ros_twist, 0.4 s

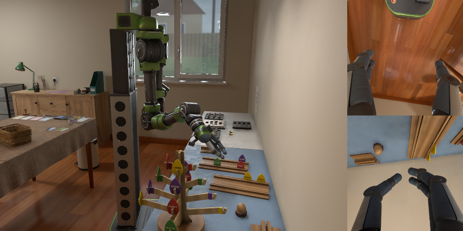R 422 -573 979, 67 -12 -74, 20 98 2, 14, tips 0 -16 146, 12 15 147, -12 15 147. L 16 422 887, 0 0 -100, -100 0 0, 126, tips 0 75 145, 12 -74 147, -12 -74 147. Base. Camera 273 -1616 1404, -5 97 -24, 100 5 0

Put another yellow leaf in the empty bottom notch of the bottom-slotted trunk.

right_twist: {linear: {x: 0.203, y: 0.080, z: -0.086}, angular: {x: 0.03, y: 0.01, z: -0.08}}
right_gripper: {position: 0.013}
right_thumb: {thumb_x: 0.000, thumb_y: 0.000, thumb_z: 0.000}
right_index: {index_x: 0.000, index_y: 0.000, index_z: 0.000}
right_middle: {middle_x: 0.000, middle_y: 0.000, middle_z: 0.000}
left_twist: {linear: {x: 0.001, y: 0.001, z: 0.000}, angular: {x: 0.00, y: 0.00, z: 0.00}}
left_gripper: {position: 0.126}
left_thumb: {thumb_x: 0.000, thumb_y: 0.000, thumb_z: 0.000}
left_index: {index_x: 0.000, index_y: 0.000, index_z: 0.000}
left_middle: {middle_x: 0.000, middle_y: 0.000, middle_z: 0.000}
cmd_vel: {linear: {x: 0.000, y: 0.000}, angular: {z: 0.000}}
